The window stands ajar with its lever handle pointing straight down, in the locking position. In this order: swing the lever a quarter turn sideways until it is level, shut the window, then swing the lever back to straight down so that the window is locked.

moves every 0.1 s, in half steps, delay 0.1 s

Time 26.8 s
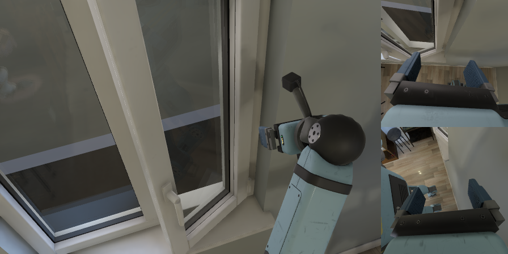C544 R676623410424564494487494599094e773666442 L542617365485564575598501519094e516664274

hold
L491510495501496502500
L477526487505492504500
L460542478508486504500
L444556470512482506500
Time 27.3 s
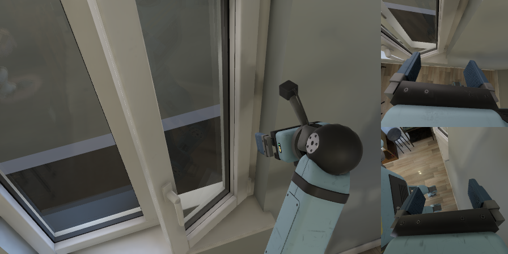C544 R676623410424564494487494599094e773666442 L537623362478561576597502525094e517676276

L437566468513478507500
L437568470513476507500e535626513
L437564470513478507500e543608487
L436564469513478507500e551602481
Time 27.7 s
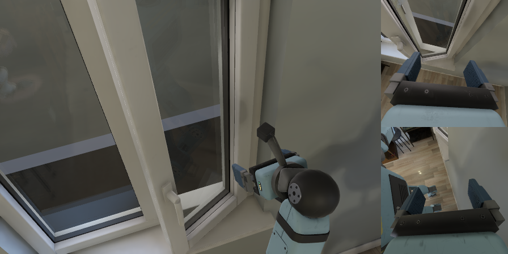C544 R676623410424564494487494599094e773666442 L521639355461550578590504543094e524704279

L434564470513476507500
L432566474513476507500
L431566480512478509500
L429562484512478509500
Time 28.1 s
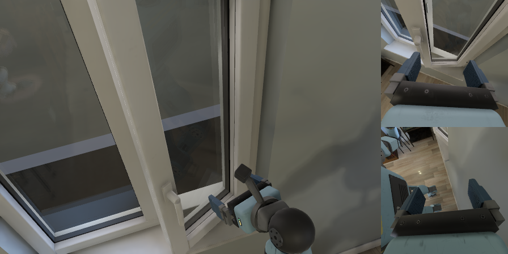C544 R676623410424564494487494599094e773666442 L508652350447540575582504557094e538726277

L429560489513476507500
L426560496513476507500
L431552505512480506500
L443540514511484504500
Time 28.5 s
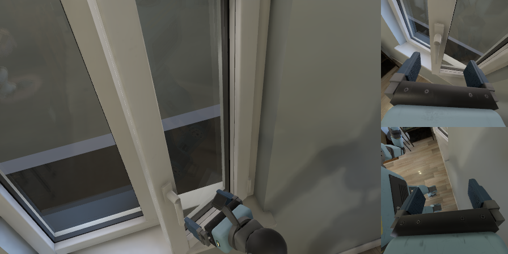C544 R676623410424564494487494599094e773666442 L492665349433530568571502570094e550739278

L458526517508488504500
L474514515505492504500
L487506510502494503500
L495502504
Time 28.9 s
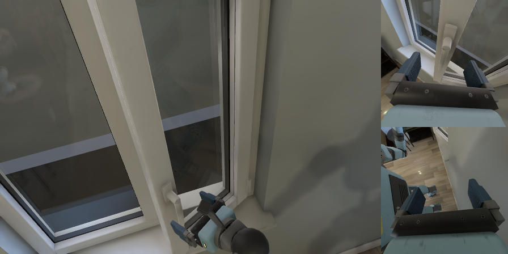C544 R676623410424564494487494599094e773666442 L485669352427526564566500575094e552741280

L498500501
hold
L500500500500500500460
L497510502500500500460
L493526508500500500460
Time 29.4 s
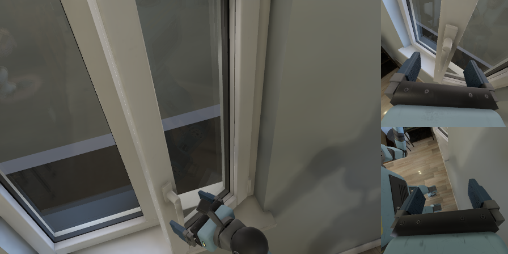C544 R676623410424564494487494599094e773666442 L484670352427526564566500575075e553742280

L487544513500500500471
L481558517
L477562523
L474562525
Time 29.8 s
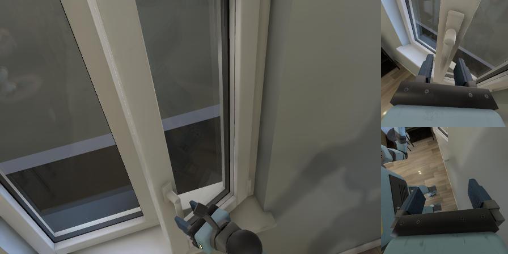C544 R676623410424564494487494599094e773666442 L480681356427526564566500575046e559747281

L475552524
L477538520
L484522515
L490512510
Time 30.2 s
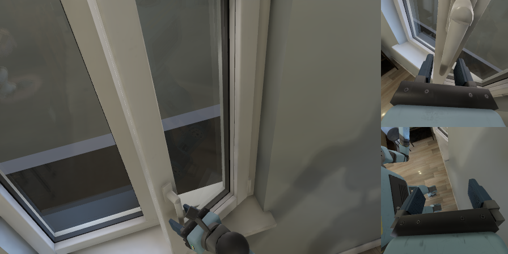C544 R676623410424564494487494599094e773666442 L476690360427526564566500575046e561749282

L495506504
L498502501
hold
hold
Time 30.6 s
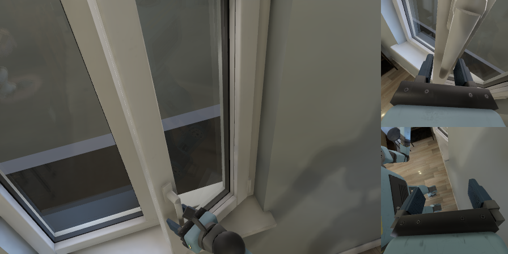C544 R676623410424564494487494599094e773666442 L475691361427526564566500575046e561749283

L500500500500502500460
L500500500500502500460
L502500499500500500460
L502500499500500500460
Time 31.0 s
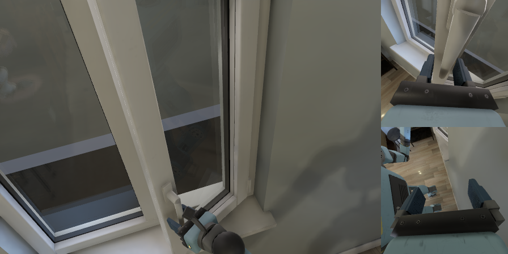C544 R676623410424564494487494599094e773666442 L475691361428525564567500575017e561749282

L500500500500500500479
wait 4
L504500502504500495500
L509498508509500488500
L517498515517500479500
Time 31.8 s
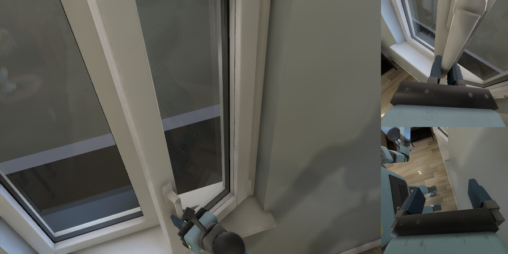C544 R675623410424564494487494599094e773666442 L475691361428526564566499575017e561749283

L525496523527500469500
L532494528533500464500
L532490531533502464500
L530488530533502464500
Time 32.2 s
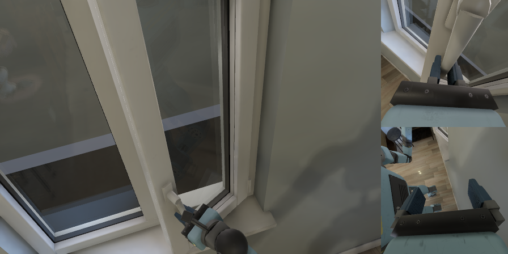C544 R675623410424564494487494599094e773666442 L479690364433528568563474573017e564752292

L530484530533502464500
L529482528533502464500
L529478528533502464500
L528476526533502464500
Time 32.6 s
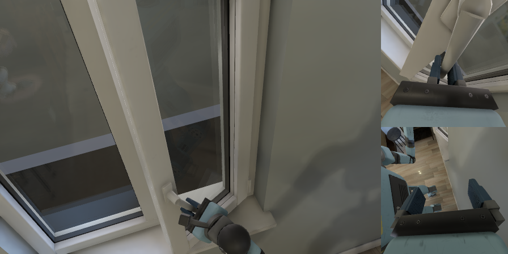C544 R675623410424564494487494599094e773666442 L485688369440528575553444564018e566753302

L527474525533502467500
L525470523533500467500
L524468522534500466500
L521464521534500466500
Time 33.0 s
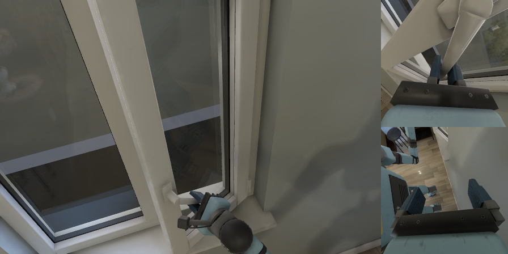C544 R675623410424564494487494599094e773666442 L488683373446526580539423552018e567753313

L520462520534500466500
L519462515533500467500
L517460512534500469500
L516458511536500468500
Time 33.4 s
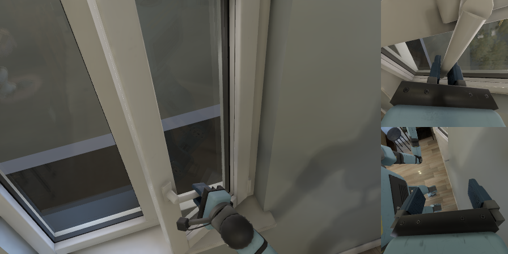C544 R675623410424564494487494599094e773666442 L491678375451522584520409536018e568751324

L513456510534500466500
L510450507533498467500
L510450503534498469500e508476570
L507454500532498470500e513478566
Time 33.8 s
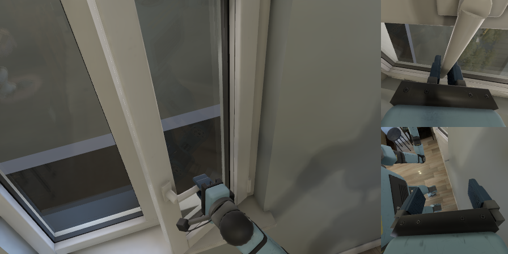C544 R675623411424564494487494599094e773666442 L492672377455517588502402520017e569747336

L503458498529496472500e509480554
L502464496524496479500e507484545
L502470496521496484500
L501474494516496488500
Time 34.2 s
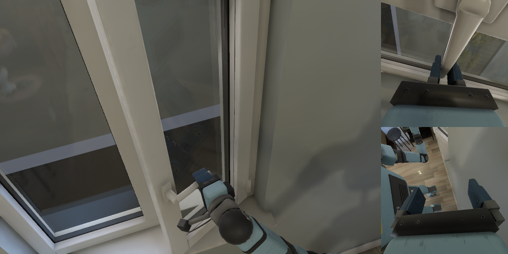C544 R675623411424564494487494599094e773666442 L493668377457512590488401508018e570744343

hold
L502476493512496493500
hold
hold
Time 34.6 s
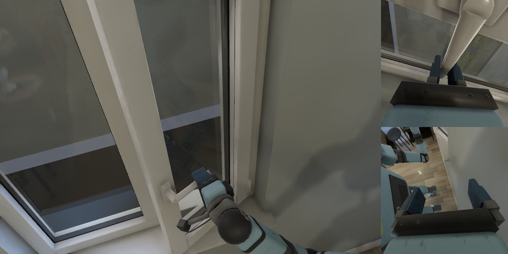C544 R675623411424564494487494599094e773666442 L492668378457512590487401507018e570744344

L502480496509498498500
L496484501506502501500
L486488511501510504500
L474494525500516507500
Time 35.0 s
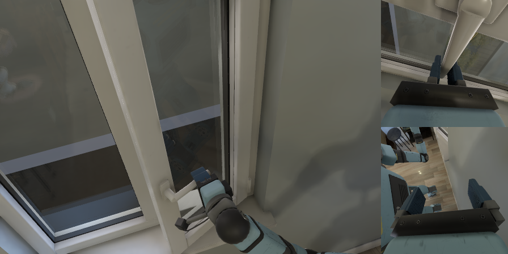C544 R675623411424564494487494599094e773666442 L491668379461512591491401509017e567743342

L467496536501522504500
L463496541501524502500
L466496544501524502500e467472510
L469496544500522500500e470470513
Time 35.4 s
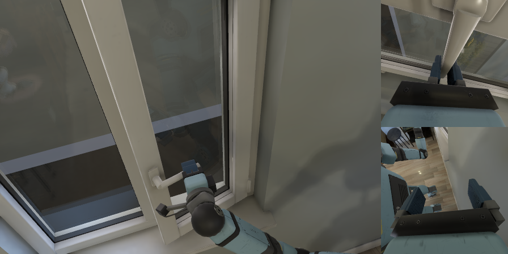C544 R676623410424564494487494599094e774666442 L484668388480511597495401511017e560737343

L473496541500520500500e473472511
L480496533500516500500e479478509
L485496524500510500500
L489496516500506500500
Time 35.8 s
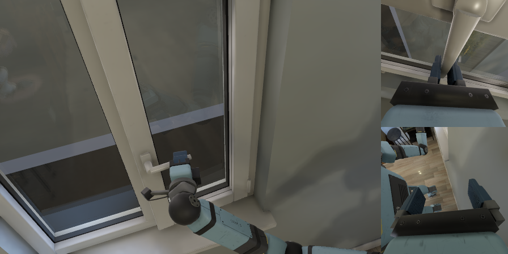C544 R676623411424564494487494599094e773666442 L479668397495512599496401511017e554732345

L492496509500504500500
L493496508500502500500
L494496505500500500500
L495496504500500500500
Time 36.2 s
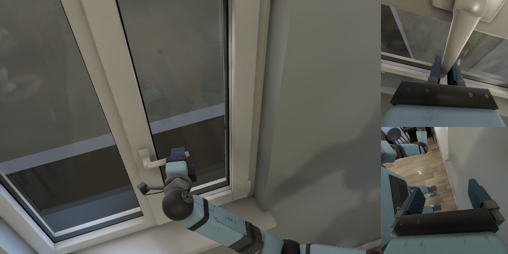C544 R676623410424564494487494599094e773666442 L478668399499512599497401512017e553730345

L495496504500500500500
L494496505
L493496508500502500500
L493496510500504500500
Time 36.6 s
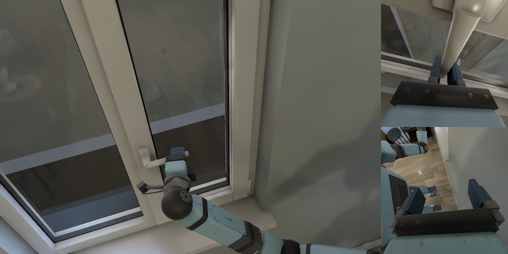C544 R676623410424564494487494599094e773666442 L478668399499512599496401512017e552730345

L491496512
hold
hold
L491502512500500510500
L490510510497500520500
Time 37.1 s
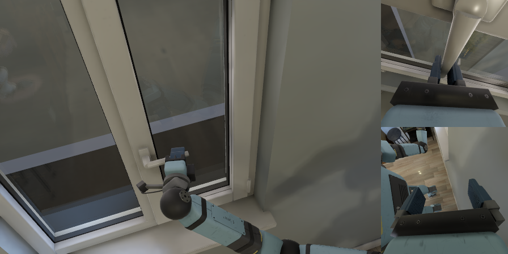C544 R676623410424564494487494599094e773666442 L478668399500512599497401512017e552730345

L489522509492498532500e501512482
L488536507486496541500e502518473
L486546505484496545500e502524463
L485546504483496546500e500524460
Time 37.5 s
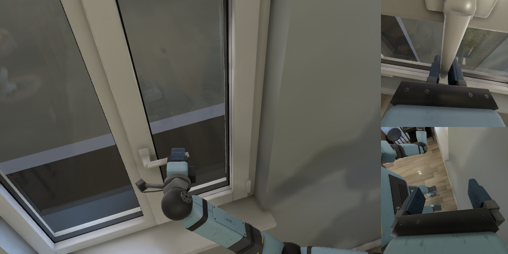C544 R677623410423564494487494599094e774666442 L478671399496515599518403515019e552732341

L481546502481496545500e500522460
L480544500483496543500
L476542498484496545500
L473542498484494545500
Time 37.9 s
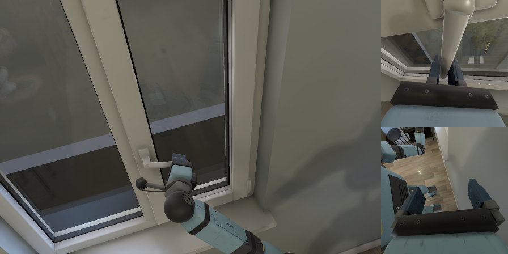C544 R677623410423564494487494599094e774666442 L476677398492520598541411522019e551735334

L470540498484494545500
L468536497484496545500e497512467
L464534495484496545500e497508470
L461532495484496545500
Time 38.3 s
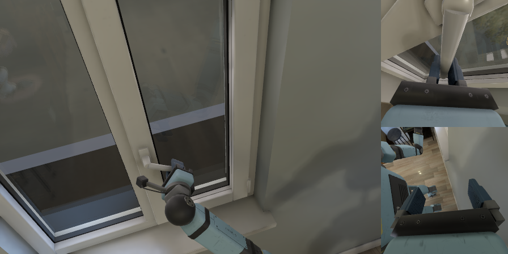C544 R677623410423564494487494599094e773666442 L472683397484525595566431530020e551737327

L460528493486496544500
L457526493486496544500
L454522493484496545500
L455518491486496544500e490498475
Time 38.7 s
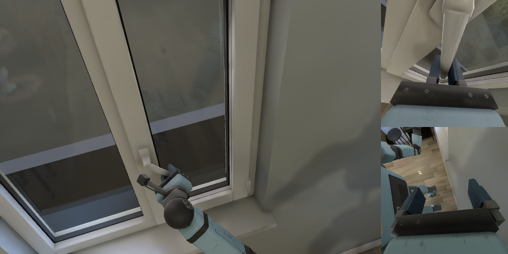C544 R677623410423564494487494599094e773666442 L468687396477528593580450535019e549738321

L454514493487498545500
L454510493487498545500
L455506491487498545500
L455502491486498544500
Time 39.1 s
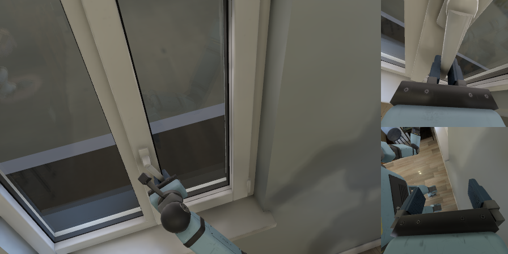C544 R676623410423564494487494599094e773666442 L460690394468527591590480538018e547737316

L460500493486496541500
L464496495488498537500e489492489
L469494496490498530500e490492493
L473494498492498526500
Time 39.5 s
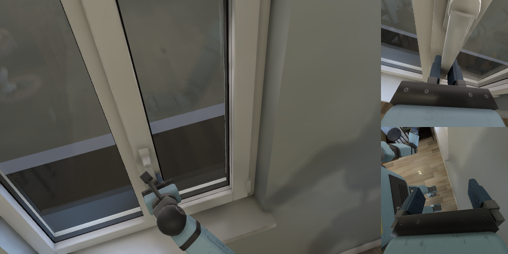C544 R676623410424564494487494599094e773666442 L456691392463525589592499538017e545736313

L476494498494498522500
L479494499493498518500
L479494499495496516500
hold
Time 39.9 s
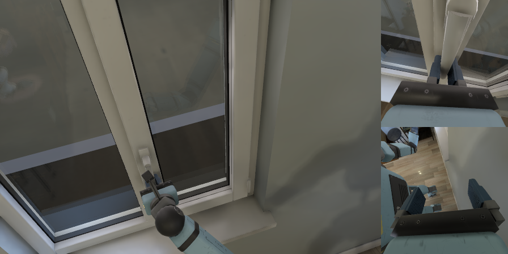C544 R677623410423564494487494599094e773666442 L455691392462526589592507538019e545736312

hold
L487502500500496503540
L494502499504496495540
L499502498502498496540
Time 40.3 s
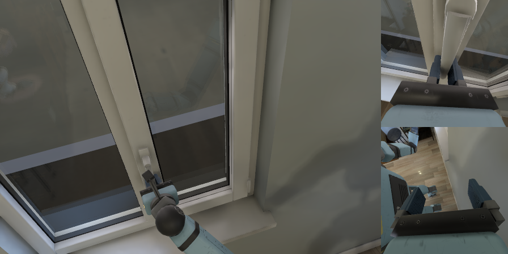C544 R676623410424564494487494599094e773666442 L455691392462526589592501539023e545736312

L503502498500500500540
L507498490500500500540
L511494479500500503536
L516492462
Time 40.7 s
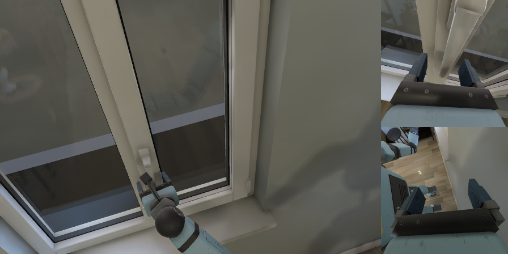C544 R676623410424564494487494599094e773666442 L456690389462526589592501539094e546737310

L521492446500500500500e515516473
L525486428e517518467
L531484418e518518458
L529486427e516516462
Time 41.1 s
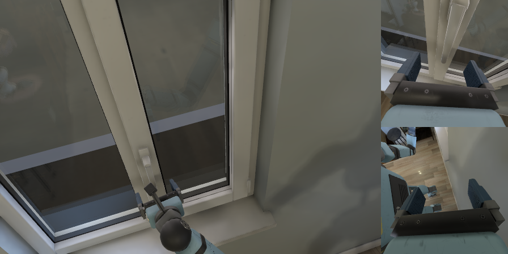C544 R676623410424564494487494599094e774666442 L461688377462525589592501539094e549741303

L523488445e512512473
L511496469
hold
hold
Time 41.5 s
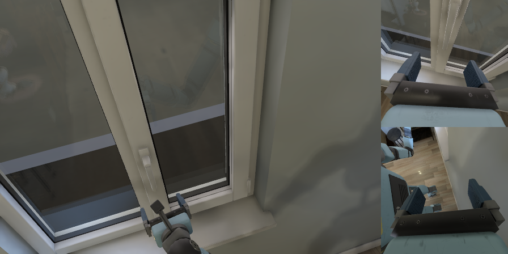C544 R676623410424564494487494599094e773666442 L465686366462525589592501539094e551743299

hold
hold
hold
L500500500
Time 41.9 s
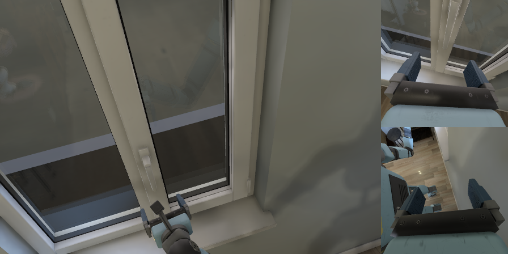C544 R676623410424564494487494599094e773666442 L465686367462526589592501539094e551742299

hold
hold
hold
hold
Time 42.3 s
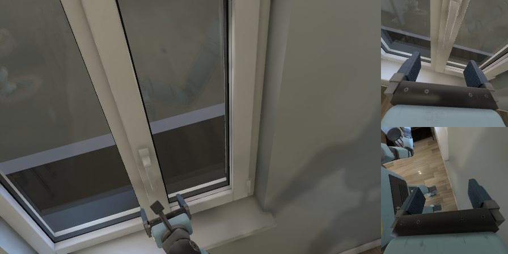C544 R676623410424564494487494599094e773666442 L465686367462526589592501539094e551742299

done
